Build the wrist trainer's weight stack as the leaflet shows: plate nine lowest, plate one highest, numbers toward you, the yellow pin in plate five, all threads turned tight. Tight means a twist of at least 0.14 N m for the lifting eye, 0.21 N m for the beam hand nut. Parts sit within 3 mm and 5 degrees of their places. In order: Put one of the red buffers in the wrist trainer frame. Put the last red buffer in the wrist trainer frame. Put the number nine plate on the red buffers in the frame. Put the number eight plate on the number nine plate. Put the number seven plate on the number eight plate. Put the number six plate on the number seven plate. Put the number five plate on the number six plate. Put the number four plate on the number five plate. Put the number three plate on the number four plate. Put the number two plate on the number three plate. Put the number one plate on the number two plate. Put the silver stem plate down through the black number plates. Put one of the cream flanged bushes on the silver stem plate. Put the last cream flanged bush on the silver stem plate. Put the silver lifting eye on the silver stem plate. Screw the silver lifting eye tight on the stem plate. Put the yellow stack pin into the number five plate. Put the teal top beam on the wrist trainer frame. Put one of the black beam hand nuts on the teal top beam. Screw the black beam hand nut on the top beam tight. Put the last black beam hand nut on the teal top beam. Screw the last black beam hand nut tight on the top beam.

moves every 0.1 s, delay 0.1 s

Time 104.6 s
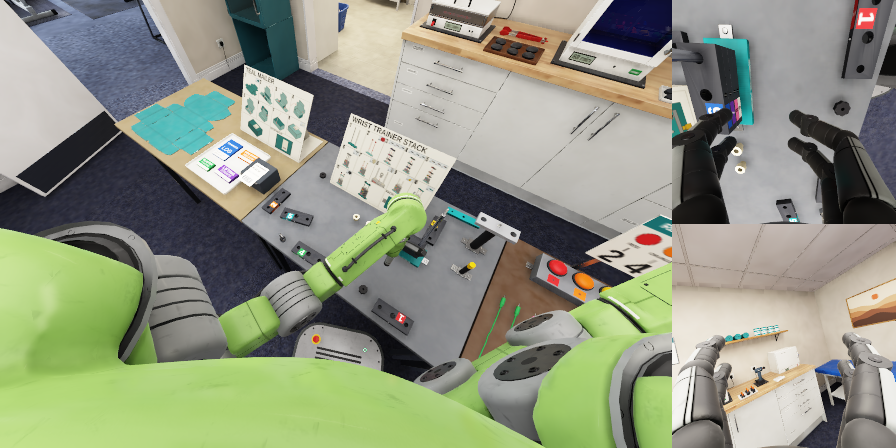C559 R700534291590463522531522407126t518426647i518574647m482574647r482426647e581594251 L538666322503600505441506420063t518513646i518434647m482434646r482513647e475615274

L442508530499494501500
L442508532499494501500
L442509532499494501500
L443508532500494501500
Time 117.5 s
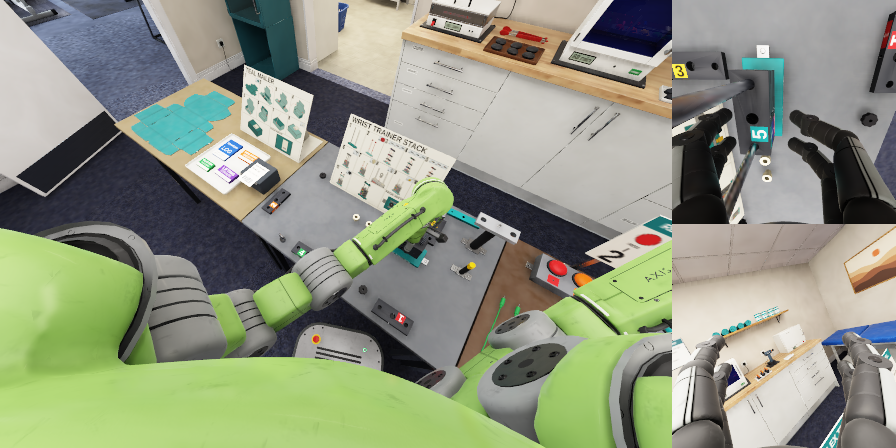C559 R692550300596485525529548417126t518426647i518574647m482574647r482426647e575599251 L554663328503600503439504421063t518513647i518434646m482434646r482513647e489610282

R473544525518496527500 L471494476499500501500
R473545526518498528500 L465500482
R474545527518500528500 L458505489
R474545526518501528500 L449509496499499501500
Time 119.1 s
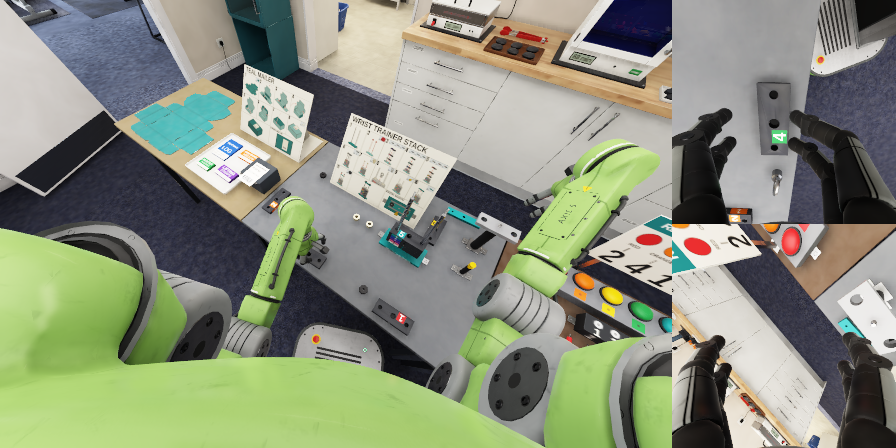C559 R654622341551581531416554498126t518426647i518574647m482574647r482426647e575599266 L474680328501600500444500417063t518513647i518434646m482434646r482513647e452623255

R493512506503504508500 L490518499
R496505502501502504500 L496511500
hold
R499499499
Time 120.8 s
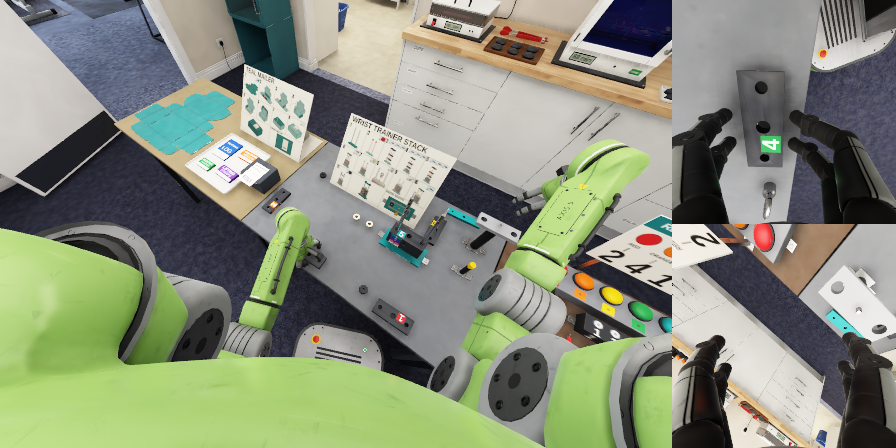C559 R652627343544584531411545503126t518426647i518574647m482574647r482426647e577599269 L471691328500600500444500417063t518513647i518434646m482434646r482513647e452627253

L499506499
L499504499
hold
Lt501499500
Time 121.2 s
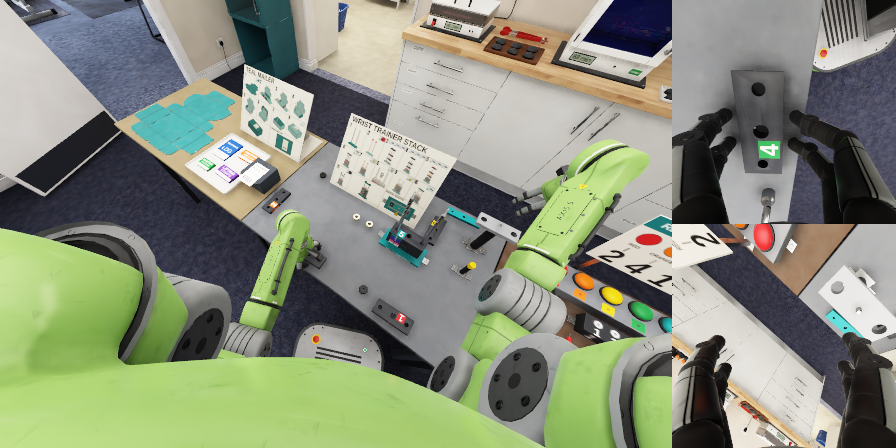C559 R652627343544584531411545503126t518426647i518574647m482574647r482426647e577599269 L471693328500600501444501417063t518513647i518434646m482434646r482513647e452627253

Lr500501500
Lt500497500i500503500m500504500r500497500
R499499500 Lt500495500i500506500m500506500r500495500
Lm500506500
Lt500495500i500505500m500506500r500495500
Lt500496500i500506500m500506500r500495500
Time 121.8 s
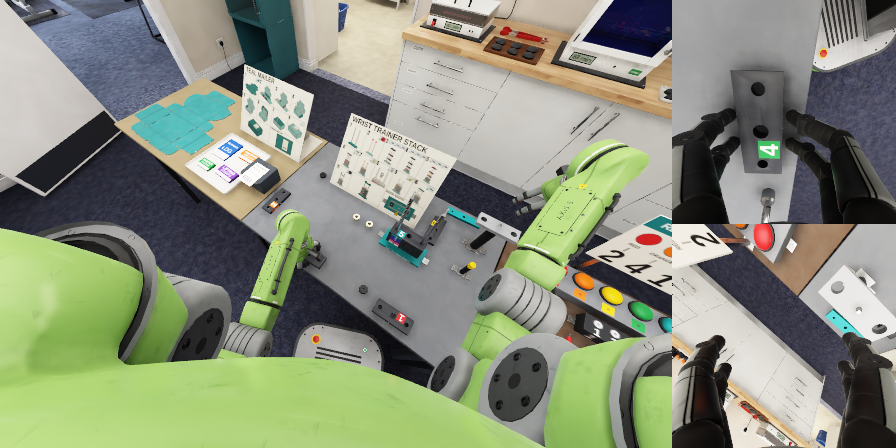C559 R652627344544584531411545503126t518426647i518574647m482574647r482426647e577599269 L471693328500600501444501417054t519509646i518439646m482439646r482509646e452627253

Li500506500m500506500
Lt500499500i500501501m500502501r500499500
Lt500490494i500519501m500520501r500485492
Lt500479488i500538498m500539498r500471481
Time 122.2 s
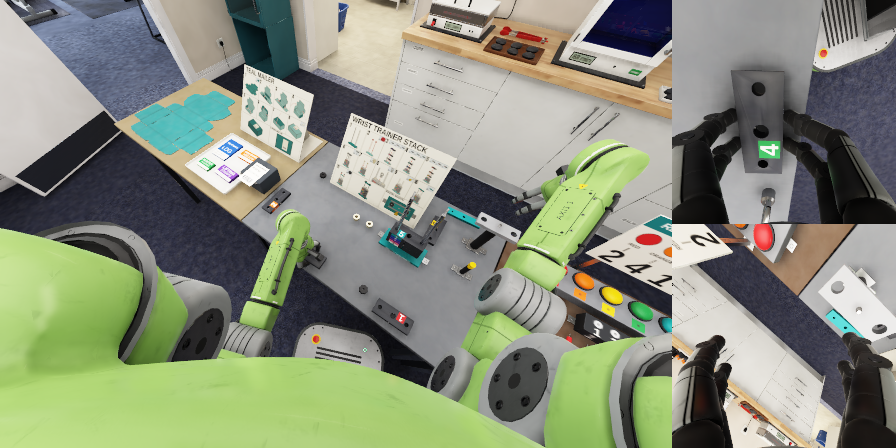C559 R652627344544584531411545503126t518426647i518574647m482574647r482426647e577599269 L471693328500600501444501417048t519506647i518442647m482442646r482506647e452627253

Lt500473482i500552492m500552491r500462471
Li500550492
hold
hold
L499492499
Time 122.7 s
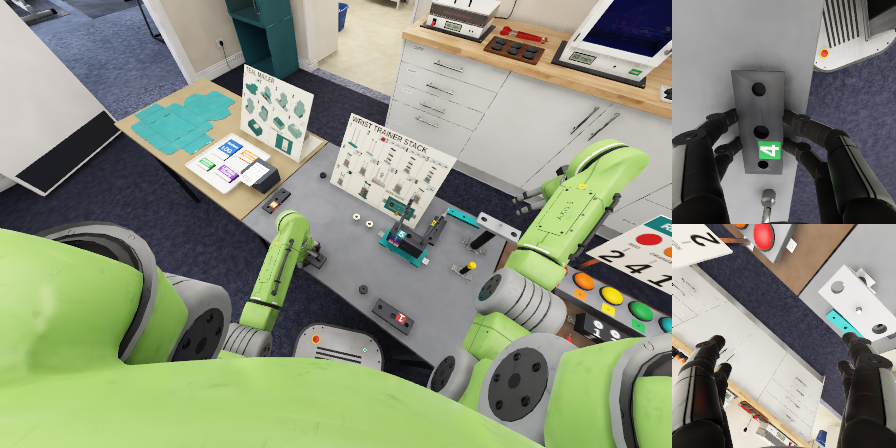C559 R652627343544584531411545503126t518426647i518574647m482574647r482426647e577599269 L471694328501600501444501417043t519504645i518445647m482445646r482504645e452627253

L500483499
L501471501
L501462501
L506460505500500499500
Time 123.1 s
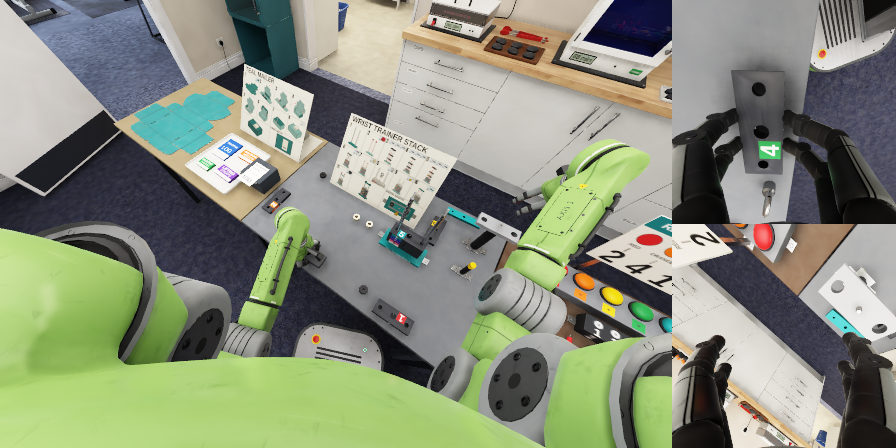C559 R652627343544584531411545503126t518426647i518574647m482574647r482426647e577599268 L471688327500600500444500417043t519504645i518445647m482445647r482504645e452626252

L514461510499500498500
L525461519497500498500r500464473
L534459525497500497500
L540457528498500496500
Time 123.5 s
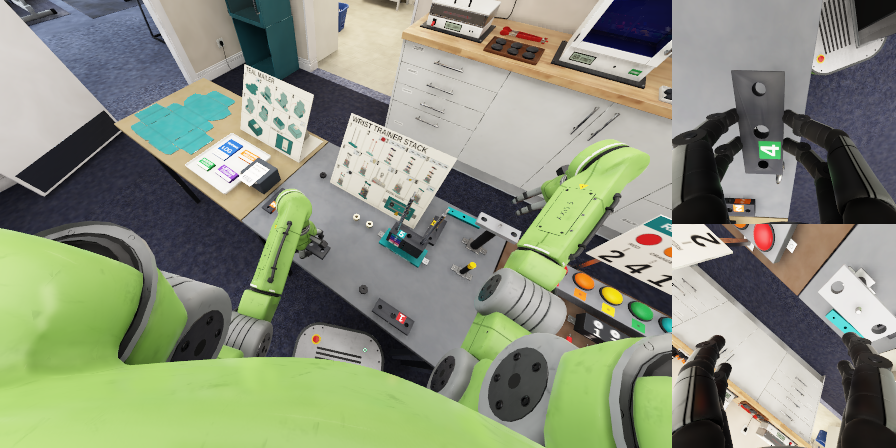C559 R652626343544584531411545503126t518426647i518574647m482574647r482426647e577599269 L477673332501600498444499417043t519504645i518445647m482445647r482504645e454620259

L543456527499500496500
L544454526500500495500
L544453524501500495500
L544454523501500495500e521478534
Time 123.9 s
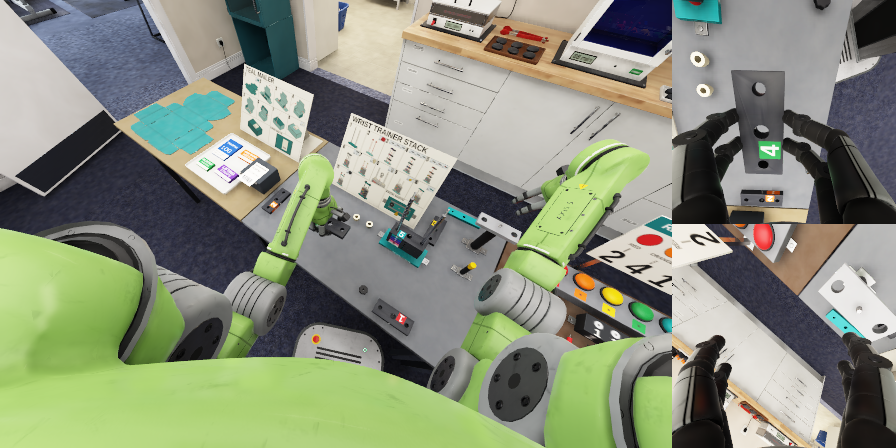C559 R652627343544584530411545503126t518426647i518574647m482574647r482426647e577599268 L494657342506600495444499417043t519504645i518445647m482445647r482504645e461610275

L544455522501501494500t500475484i500549492e523480534
L543454521501501494500e523477534
L543452519501500494500
L541450514501500494500
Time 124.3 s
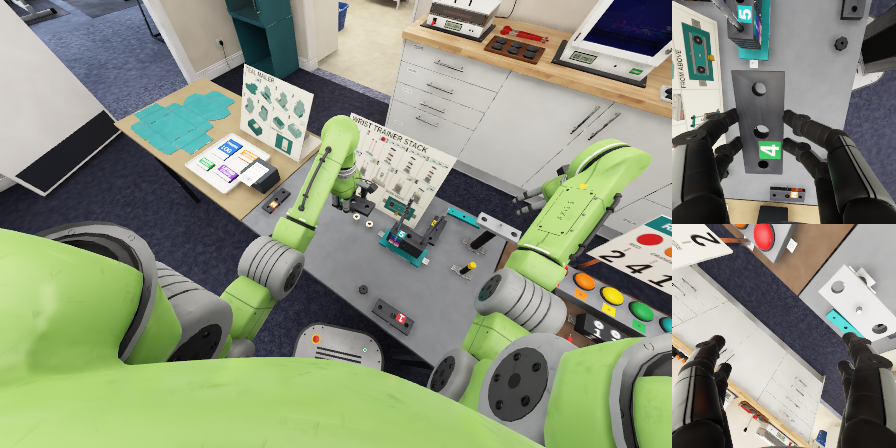C559 R652627343544584531411545503126t518426647i518574647m482574647r482426647e577599268 L513639351512599495443503418043t519504645i518445647m482445647r482504645e470600289

L539449508502500495500
L538452501502501496500
L537460494502501498500
L538470488502501501500
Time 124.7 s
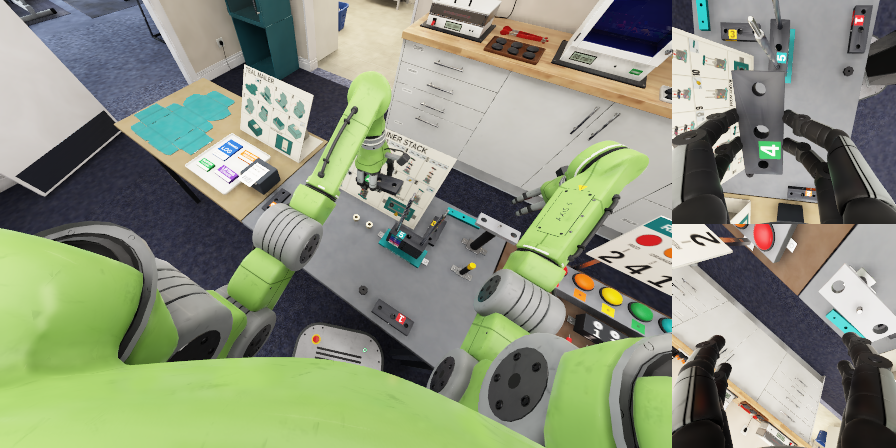C559 R652627343544584531411545503126t518426647i518574647m482574647r482426647e577600268 L530621355517598495443506418043t519504645i518445647m482445647r482504645e479586297

L541479482502501504500
L544485473502502506500
L544488466503502508500
L537490465503502507500i500548492m500549491r500464474e528490488
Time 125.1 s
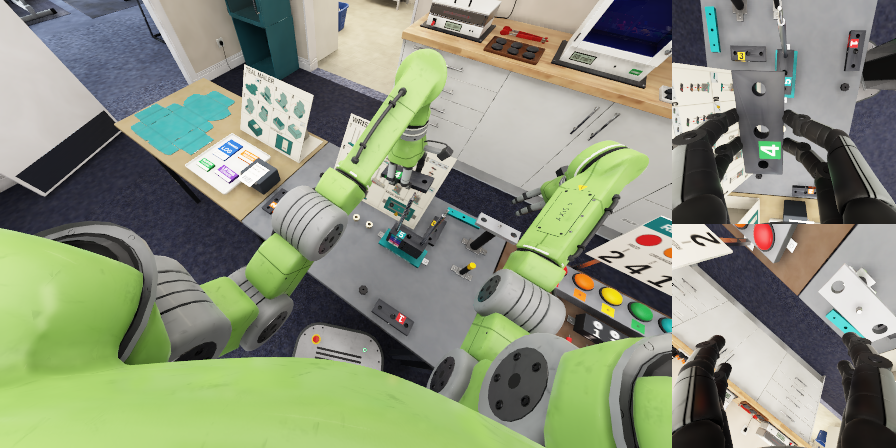C559 R652627343544584531411545503126t518426647i518574647m482574647r482426647e576600268 L549611346510599497441503420043t519504645i518445647m482445647r482504645e494574295

L527493468503501506500e522497488
L516499477503501504500e514502490
L508504484
L502510492501501500500
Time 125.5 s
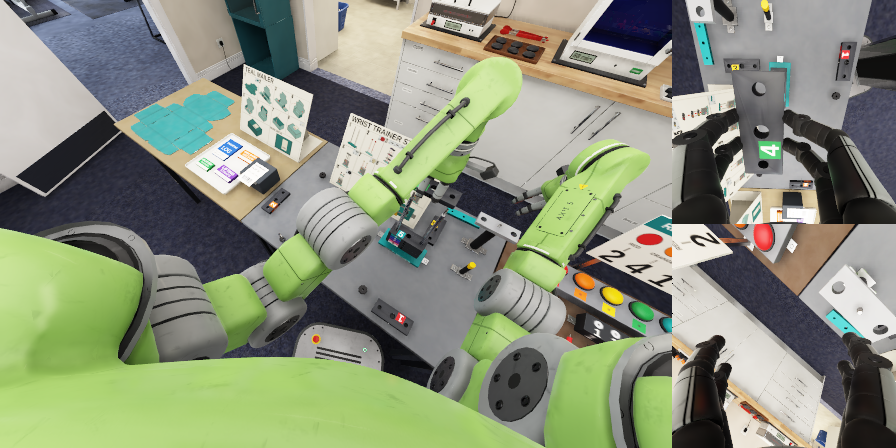C559 R651627343544584531411545503126t518426647i518574647m482574647r482426647e576599268 L559610336501600501439501421043t519504645i518445647m482445647r482504646e500574291

L499511497
L499507499
hold
hold
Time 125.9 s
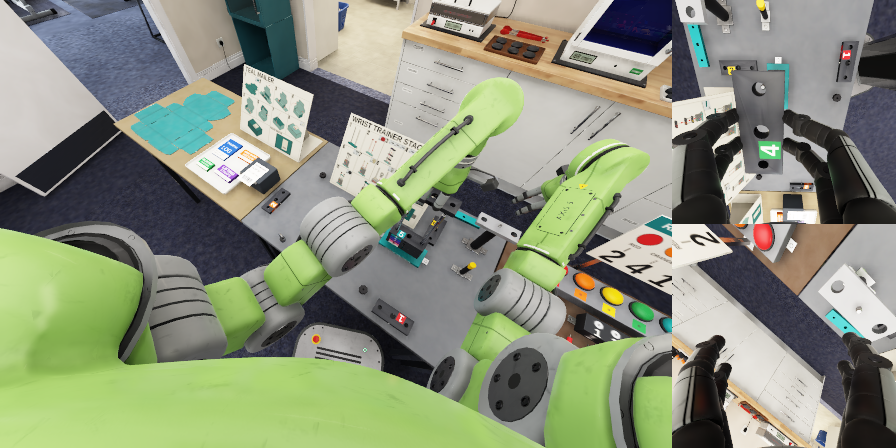C559 R651627343544584531411545503126t518426647i518574647m482574647r482426647e576599268 L560615334501600501439501421043t519504645i518445647m482445647r482504646e500576291

L498497498t500476485r500465475
L497498498501500499500
L496500499
L496504500501500499500
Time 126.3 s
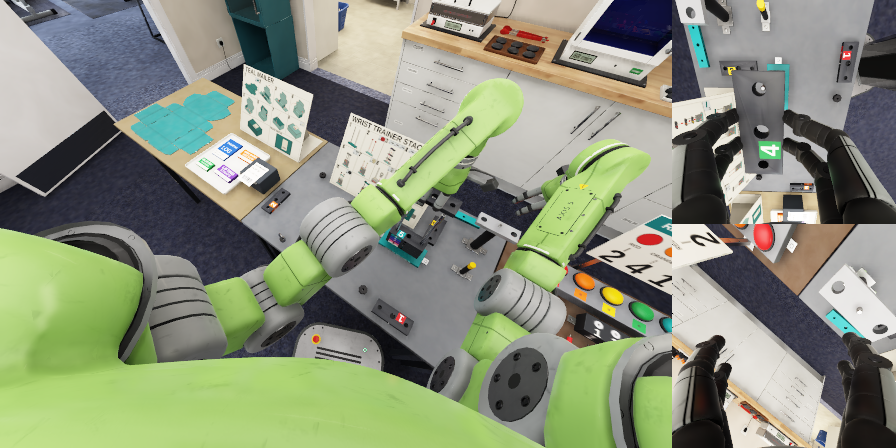C559 R651627343544584531411545503126t518426647i518574647m482574647r482426647e576599268 L560615334501600501439501421043t519504645i518445647m482445647r482504646e500577291

L497510500
L498515499501500499500
L498516499
L498514498
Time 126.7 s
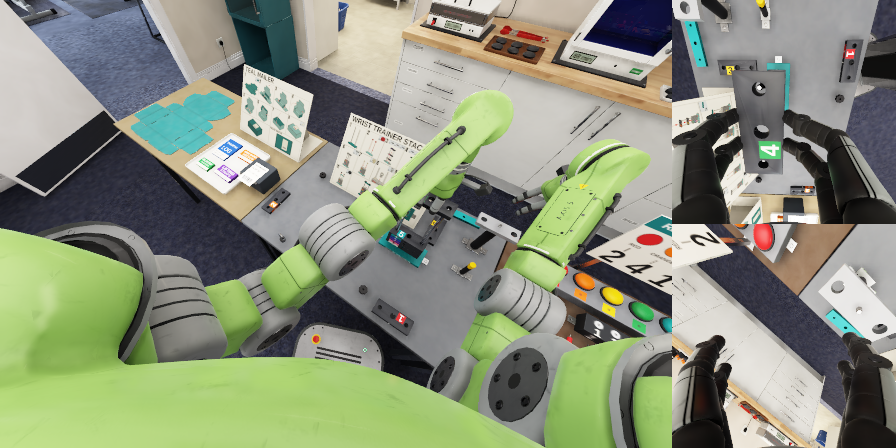C559 R651627343544584531411545503126t518426647i518574647m482574647r482426647e576599268 L560619335502600501439502421043t519504645i518445647m482445647r482504646e499581290

L498513499
L498516498
L498525499
L498534498
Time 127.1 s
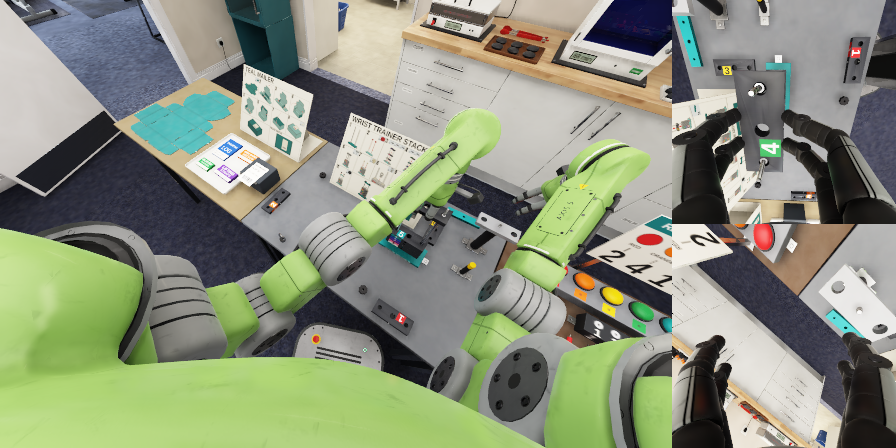C559 R651627343544584531411545503126t518426647i518574647m482574647r482426647e576599268 L560627335502600502439502421043t519504645i518445647m482445646r482504646e498586290

L498544499
L498550499
L498552499
L498549498
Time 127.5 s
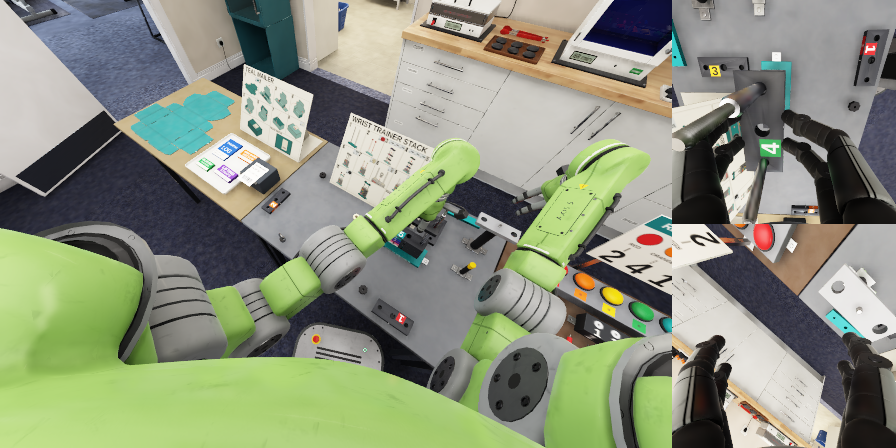C559 R651627343544584531411545503126t518426647i518574647m482574647r482426647e576599268 L560647335502600501439502421043t519504645i518445647m482445646r482504646e497600289

L498541498
L498531498
L498522498
L498515499t499477486i500547492m500548492r500465476
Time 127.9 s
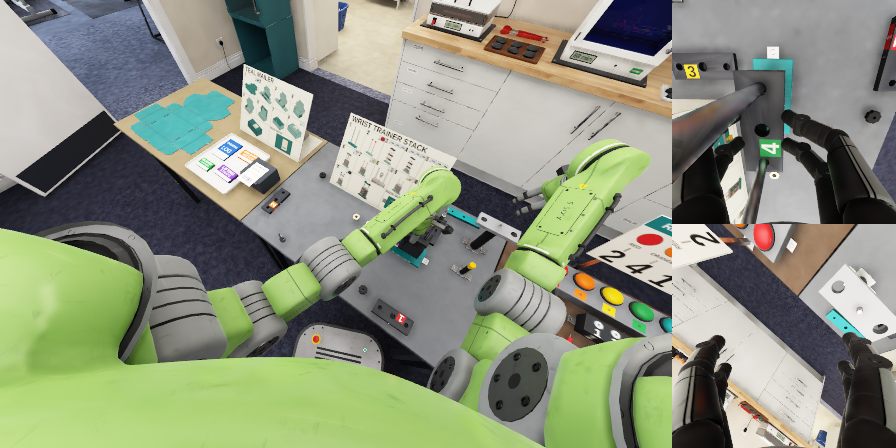C559 R651627343544585531411545503126t518426647i518574647m482574647r482426647e576599268 L560662334502600501439502421043t519504645i518445647m482445646r482504646e496606288

L498510499
L498506499
hold
hold
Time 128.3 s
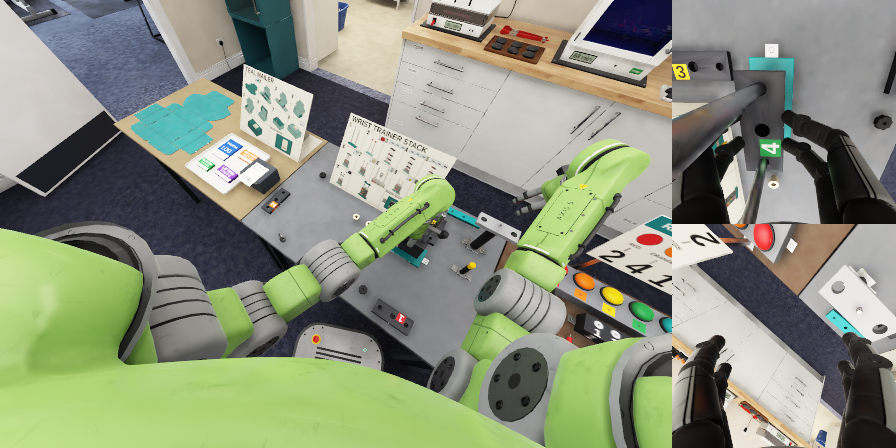C559 R651627343544584531411545503126t518426647i518574647m482574647r482426647e576599268 L560668335502600502439502421043t518504645i518445647m482445646r482504646e496608288

Lt500494496i500516501m500518501r500484492
Lt500514501i500492500m500492500r500510502
Lt500515500i500491499m500491499r500510501
L498500498t500516501i500490499m500490499r500510501
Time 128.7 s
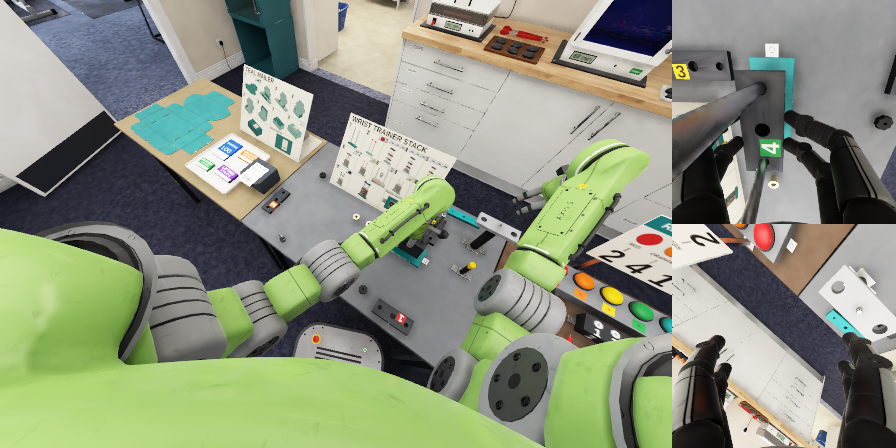C559 R651627343544584531411545503126t518426647i518574647m482574647r482426647e576599268 L560668335502600502439503421053t518511645i518442647m482442647r482508646e496608288

L499502499500500500500t500502501i500492499m500492499
R499499499 Lt500495501i500496500m500496500r500501500
L499500499t500493501i500500501m500500501r500498500
Lt500496500
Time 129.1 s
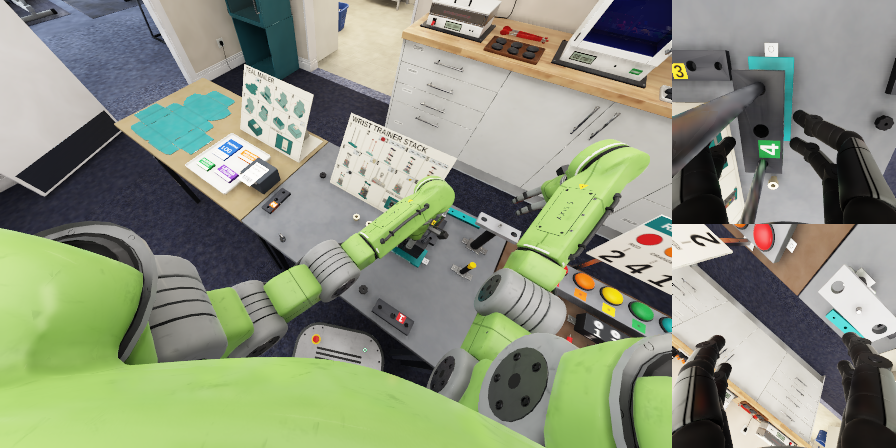C559 R651627343544584531411545503126t518426647i518574647m482574647r482426647e577599268 L560669335502600502439503421067t518516647i518433646m482433646r482515647e496608288

Li500501500
Li500501500
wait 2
Rt500500499i500499499m500499499r500502500
Rt500513504r500516505
Rt500528507i500498499m500498499r500518505
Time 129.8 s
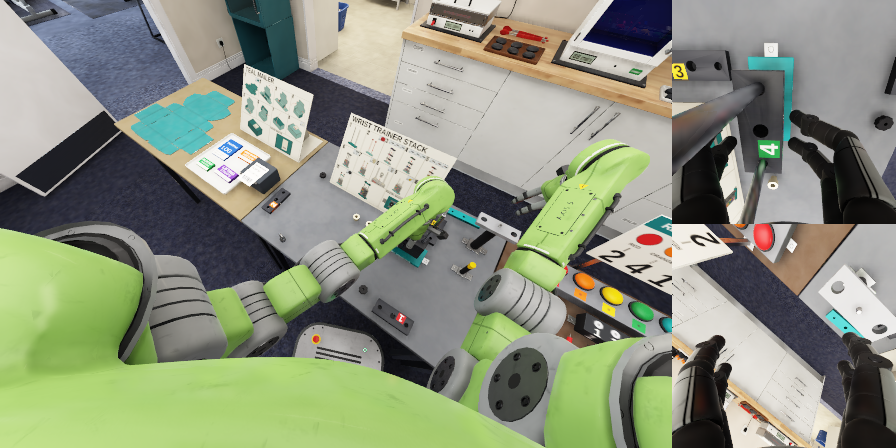C559 R651627343544584531411545503126t518426646i518573647m482573647r482427647e576599268 L560669335502600502439503421063t518513647i518434647m482434647r482513647e496609288

Rt500528506i500496500m500496500r500518504
Rt500528504i500495501m500495501r500518503
Rt500523501i500495501m500495501r500518502
Rt500517499r500518501
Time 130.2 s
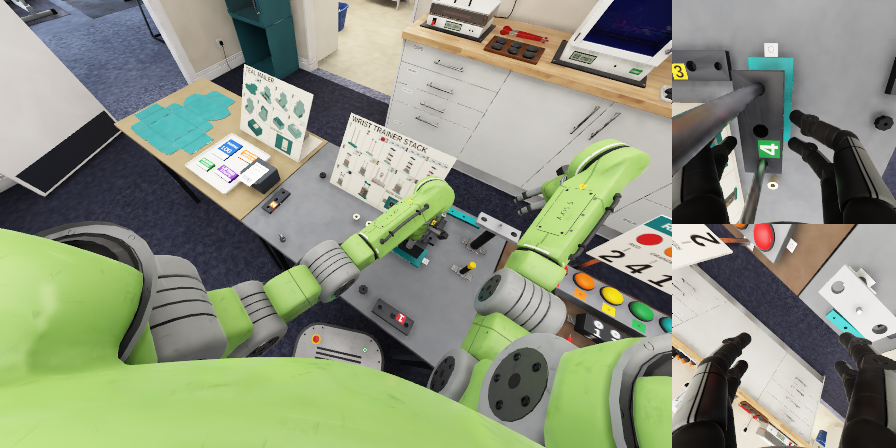C559 R651627343544584531411545503095t518458654i518569646m482569646r482448652e576599268 L560668335502600502439503421063t518513647i518434647m482434647r482513647e496609288

Rt500510498i500498500m500498500r500518500
Rt500507498r500518499
Rt500508497r500515498
Rt500509496r500510498
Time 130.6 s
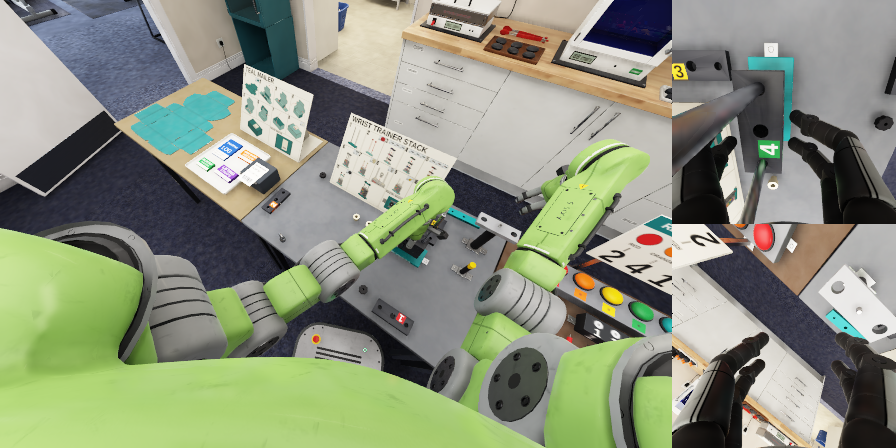C559 R651627343544584531411545503073t518476652i518566647m482566647r482470653e576599268 L560669335502600502439503421063t518513647i518434647m482434647r482513647e496609288

Rt500508495r500507497
Rr500505498
Rr500505497
Rr500505497
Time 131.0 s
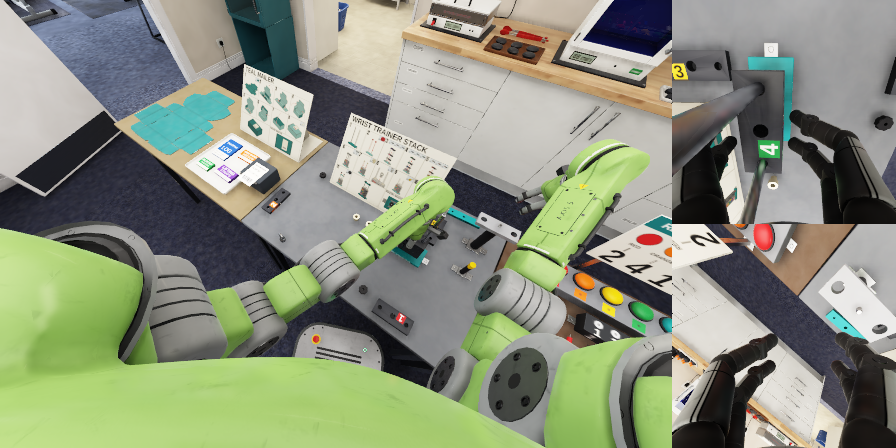C559 R651627343544584531411545503062t518487647i518566647m482566647r482483649e576599268 L560669335502600502439503421063t518513647i518434647m482434647r482513647e496609288

R498499499
hold
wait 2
R491502497501502503500 L499491499
R482507494501504506500 L498482499
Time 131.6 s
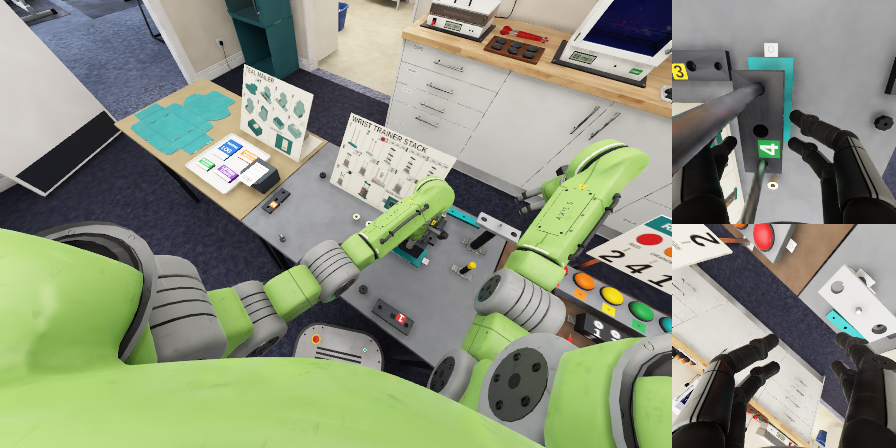C559 R651627343544585531411545503062t518487647i518566647m482566647r482487647e576599268 L560668335502600502439502421063t518513647i518434647m482434647r482513647e496609288

R471512492502506509500 L495480495
R462517490502508511500 L491483489
R452523489502511514500e484515488 L485486480
R445527489501513517500e483517489 L480488474
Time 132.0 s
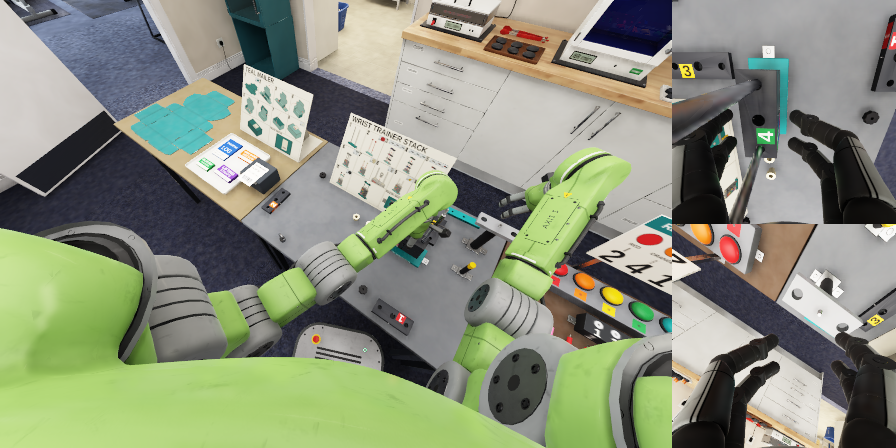C559 R636634340533590529406530516062t518487647i518566647m482566647r482487647e570604263 L556660331502600502439503421063t518513647i518434647m482434647r482513647e492607285

R441531492501513518500 L476491473500499500500
R440534495500513518500 L474493477500497501500
R444540501499514517500 L470498485499493501500
R449544506498514517500 L465502493499489501500
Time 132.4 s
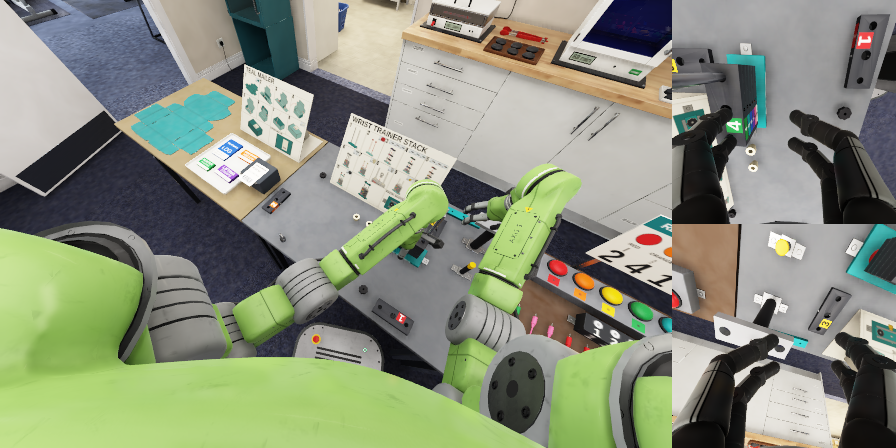C559 R612649339516595525406507535063t518487647i518566647m482566647r482487647e563611260 L546658322502600503442504418063t518513647i518434647m482434647r482513647e483609278

R457549508498512515500 L458507505499484500500
R464550507497510514500 L451508514500480500500
R476545508497508511500e499509502 L446509523499478500500e475508496
R486538510496507507500e504504514 L444509527499477501500e479507499
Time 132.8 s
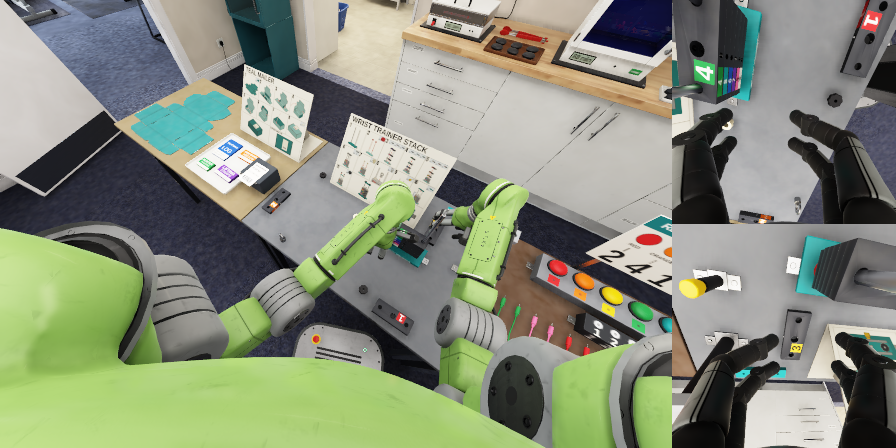C559 R598667341502598520413492548063t518487647i518566647m482566647r482487647e562616260 L530660326502600503462504408063t518513647i518434647m482434647r482513647e473611274

R499529515493506504500e503501510 L444510530499476501500e482506501
R509523520491505502500 L444511531500475501500
R517519524489505501500 L444511533500475500500
R519518524490504499500 L444510533500476501500
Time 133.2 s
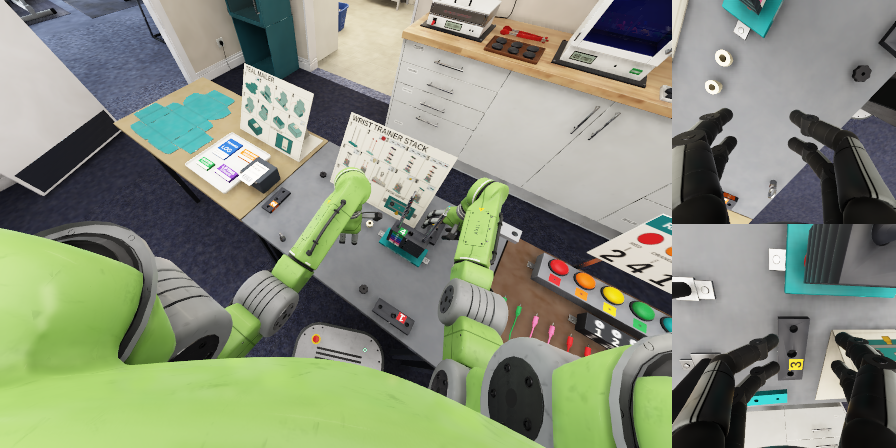C559 R599678348498600510417493556063t518487647i518566647m482566647r482487647e566615270 L508663339502600502496502400063t518513647i518434647m482434647r482513647e465613274

R514517516493502498500 L444510533499476501500
R508515508496501499500 L444510532500475501500
R503509502 L444510532500475501500
L444509531500476501500
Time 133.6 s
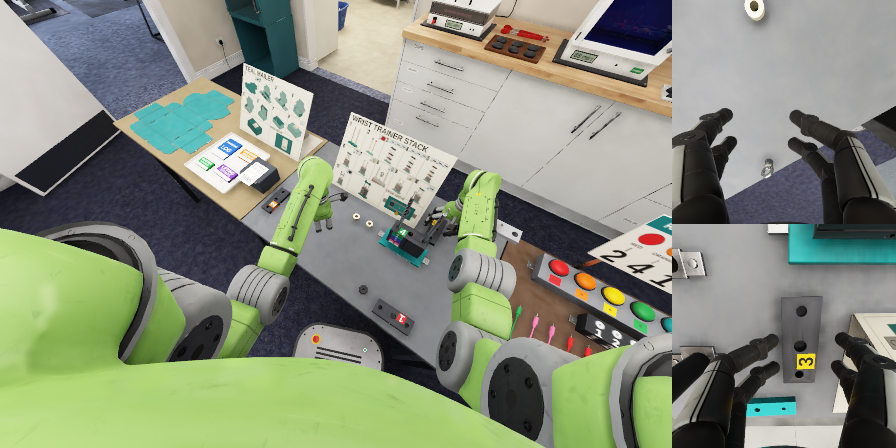C559 R604685353498600499419499559063t518487647i518566647m482566647r482487647e572610284 L485668352501600501530500405063t518513647i518434647m482434647r482513647e461613278

R500499499501500499500 L446509531501477501500
R500499499 L451509529501479501500
L458508525501482501500
L466505520501485501500
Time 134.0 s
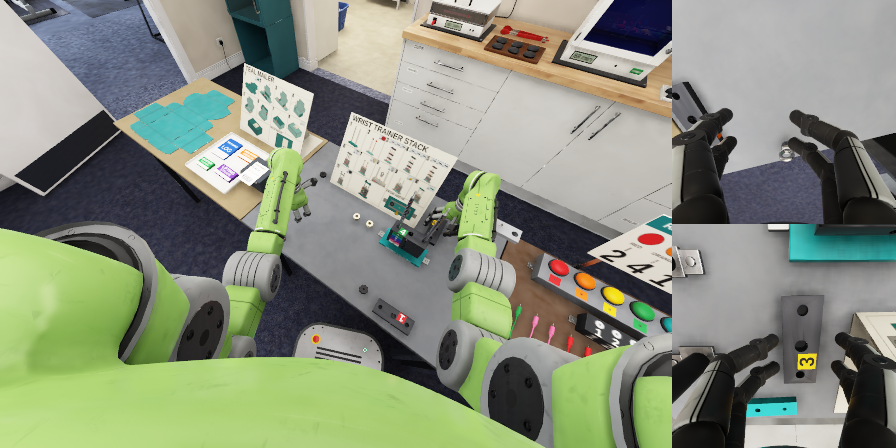C559 R604685353499600500419499559063t518487647i518566647m482566647r482487647e572611284 L465672365500600500558500419063t518513647i518434647m482434647r482513647e457613287

L475503514501489501500
L484502509501493501500
L492501504501496500500
L497500501
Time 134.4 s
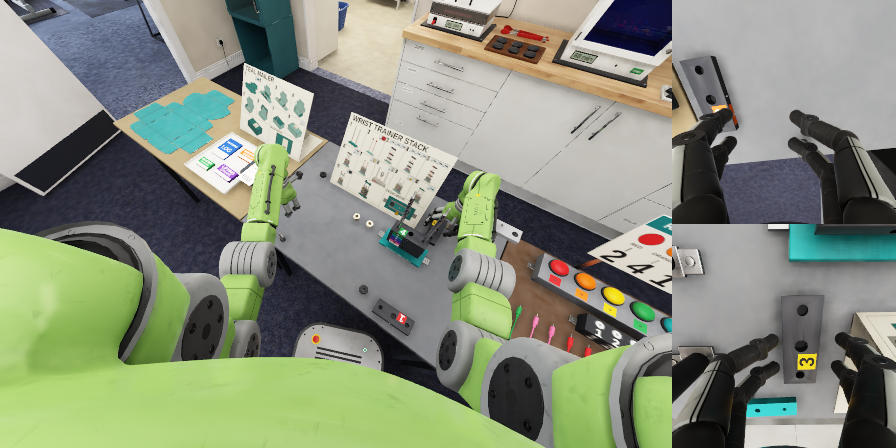C559 R604686353499600500419499559063t518487647i518566647m482566647r482487647e572611284 L455674371500600500569500428063t518513647i518434647m482434647r482513647e454612293

hold
hold
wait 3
R500500499
hold
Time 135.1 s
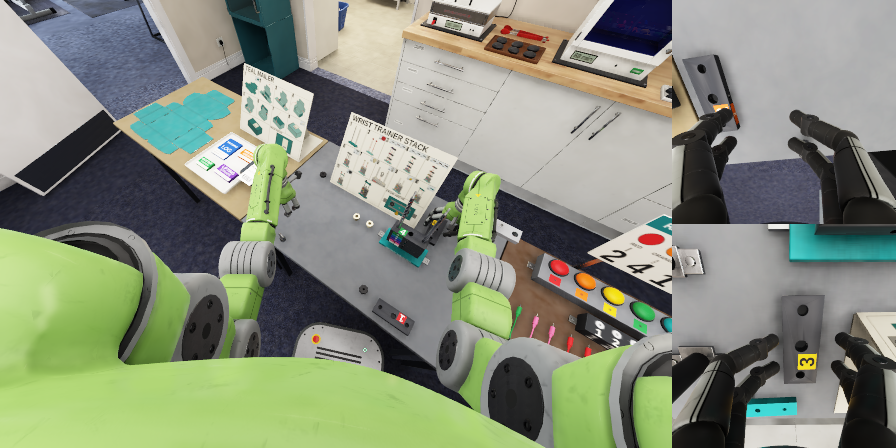C559 R604686353499600500419499559063t518487647i518566647m482566647r482487647e572611284 L455674371500600501570501429063t518513647i518434647m482434647r482513647e454612293

hold
R500499499
hold
R500502499
R500508499
R501512499
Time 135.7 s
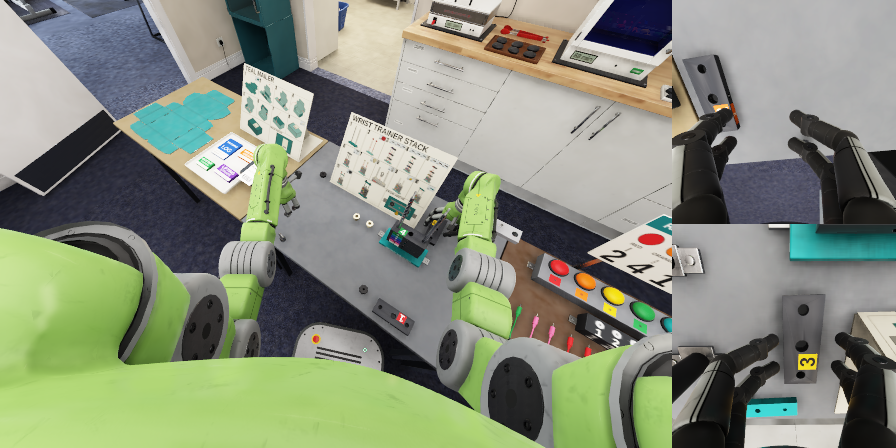C559 R605687353499600500419499559063t518487647i518566647m482566647r482487647e572611284 L455674371500600501570501429063t518513647i518434647m482434647r482513647e454612293

R501511499
R500509499501500500500
R500508498
R500504498
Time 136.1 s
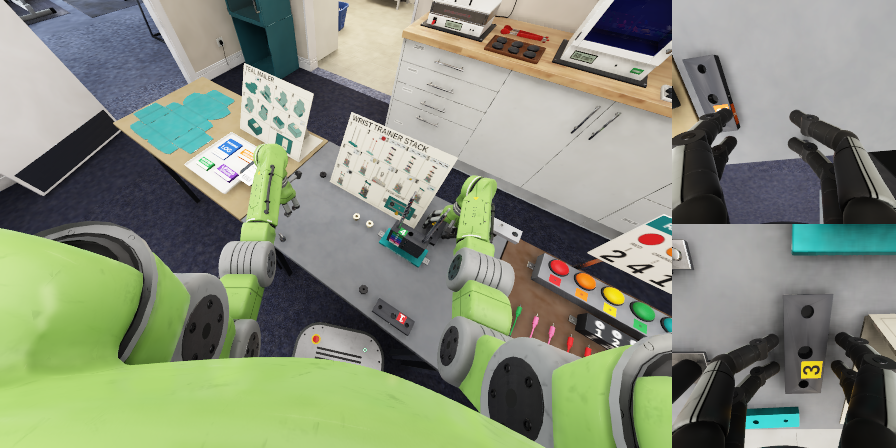C559 R605691353499600500419499559063t518487647i518566647m482566647r482487647e573612285 L455674371500600501570501429063t518513647i518434647m482434647r482513647e454612293

R500501499
hold
hold
Rt500505500i500495500m500495500r500505500
hold
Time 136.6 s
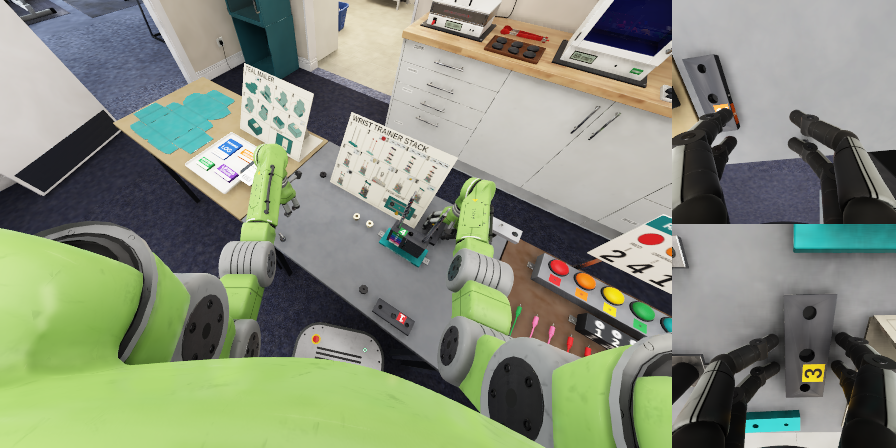C559 R605692353499600501419499559062t518487647i518565647m482565647r482487647e573613285 L455674371500600501570501429063t518513647i518434647m482434647r482513647e454612293

Rt500505500i500495500m500495500r500505500
Rt500505500i500495500m500495500r500505500
Ri500495500m500495500r500504500
Ri500495500m500495500
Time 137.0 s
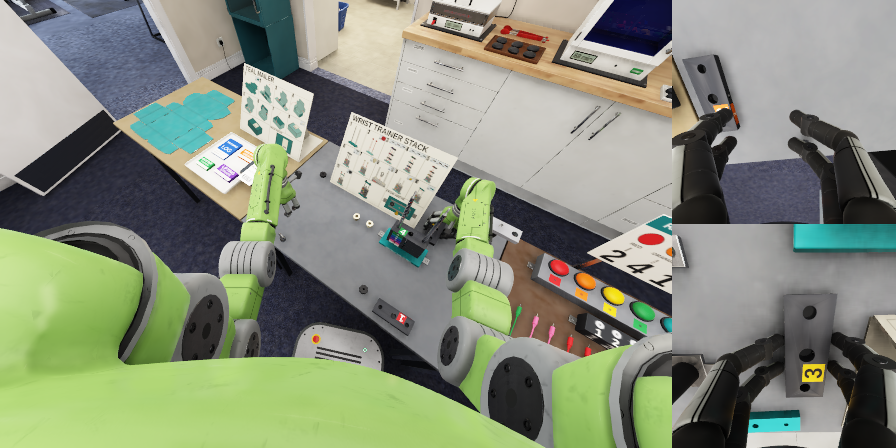C559 R605692353499600501419499559050t518493647i518559647m482559647r482493647e573613285 L455674371500600501570501429063t518513647i518434647m482434647r482513647e454612293

Rt500505498i500492501m500492501r500507497
Rt500516491i500473500m500473500r500523487
Rt500525483i500455495m500455495r500535475
Rt500528481i500449492m500449492r500538470
Rt500527482m500450492r500537471
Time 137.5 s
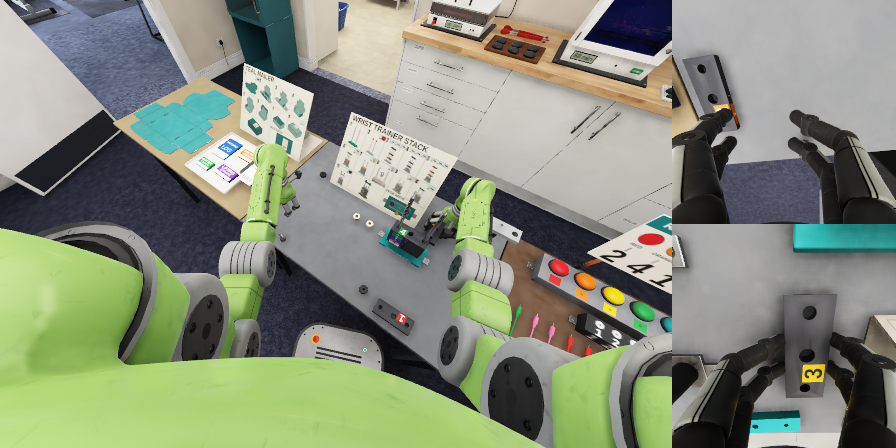C559 R605692353499600501419499559044t518497645i518556647m482556647r482496646e573613285 L455674371500600501570501429063t518513647i518434647m482434647r482513647e454612293

Rr500536472
Rt500526483
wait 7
R500492499
R500483499
